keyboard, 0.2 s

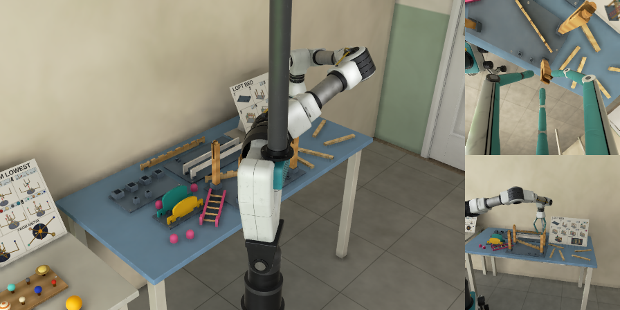R 257 1063 1980, 1 100 1, 73 -2 69, 44, tips 0 -28 200, 25 14 200, -25 14 200. Base. Camera 1296, 0 52 85, 100 0 0

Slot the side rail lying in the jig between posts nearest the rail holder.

> a20 r5 s14 e12 x1
